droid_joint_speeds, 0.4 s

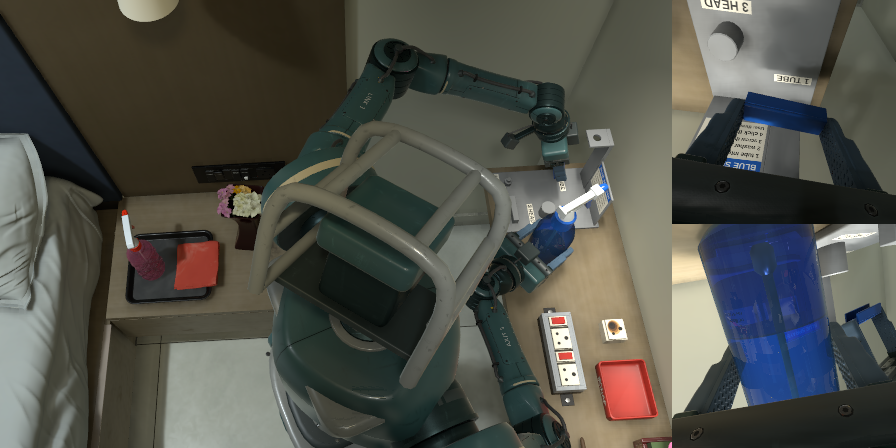R joints 36 0 -87 76 -46 -63 96, 497 125 885, 95 25 -20, -25 97 0, 72. L joints 74 46 -91 77 79 -55 6, 594 266 913, 32 -16 -93, 46 89 1, 67. Torso joints 472. Base. Camera -89 -228 2110, 15 41 -90, 92 -40 -3

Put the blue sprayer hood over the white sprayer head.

[0.00, 0.00, 0.00, -0.01, -0.01, 0.00, 0.01, 0.38, 0.44, 0.23, 0.07, 0.44, 0.20, -0.62, -0.31, 0.43, 0.003, 0.000, 0.000, 0.000]
